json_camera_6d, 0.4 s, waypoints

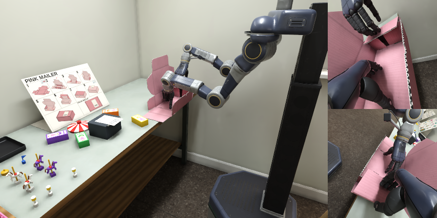R 139 -179 1489, 11 84 54, -55 50 -67, 44, tips 15 18 125, 21 76 126, 4 78 126, -12 76 122, -28 78 109. L 42 -35 1386, 0 90 44, -2 44 -90, 96, tips 15 13 121, 21 -104 125, 2 -111 124, -12 -105 122, -28 -104 103. Base. Camera 1324, -2 -91 -41
{"right": {"position": [0.139, -0.179, 1.489], "rotation": [0.828, 0.221, -0.516, -0.550, 0.502, -0.668], "gripper": 0.044, "thumb": [0.015, 0.018, 0.125], "index": [0.021, 0.076, 0.126], "middle": [0.004, 0.078, 0.126], "ring": [-0.012, 0.076, 0.122], "little": [-0.028, 0.078, 0.109]}, "left": {"position": [0.042, -0.035, 1.386], "rotation": [1.000, 0.009, -0.019, -0.021, 0.437, -0.899], "gripper": 0.096, "thumb": [0.015, 0.013, 0.121], "index": [0.021, -0.104, 0.125], "middle": [0.002, -0.111, 0.124], "ring": [-0.012, -0.105, 0.122], "little": [-0.028, -0.104, 0.103]}, "base": [0.000, 0.000, 0.000]}

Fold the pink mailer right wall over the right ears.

{"right": {"position": [0.140, -0.173, 1.494], "rotation": [0.826, 0.214, -0.521, -0.547, 0.526, -0.651], "gripper": 0.051, "thumb": [0.015, 0.018, 0.125], "index": [0.021, 0.087, 0.127], "middle": [0.003, 0.083, 0.127], "ring": [-0.012, 0.076, 0.122], "little": [-0.027, 0.079, 0.109]}, "left": {"position": [0.045, -0.017, 1.390], "rotation": [0.999, -0.005, -0.032, -0.027, 0.400, -0.916], "gripper": 0.096, "thumb": [0.014, 0.014, 0.121], "index": [0.021, -0.104, 0.125], "middle": [0.005, -0.101, 0.127], "ring": [-0.012, -0.105, 0.122], "little": [-0.028, -0.103, 0.103]}, "base": [0.000, 0.000, 0.000]}
